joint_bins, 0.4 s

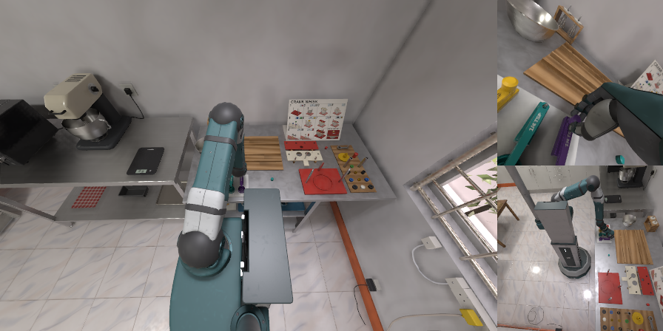R joints 101 57 118 -31 0, -16 -484 60, 0 0 -100, -19 -98 0, 9, tips 15 33 124, 25 57 126, 6 58 125. Torso joints 779. Base. Head -90 53. Camera -60 99 922, 0 -60 -80, -100 0 0

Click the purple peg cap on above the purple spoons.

128 126 129 129 128 0 128 131 126 128 126 127 128 127 127 128 128 128 128 128 128
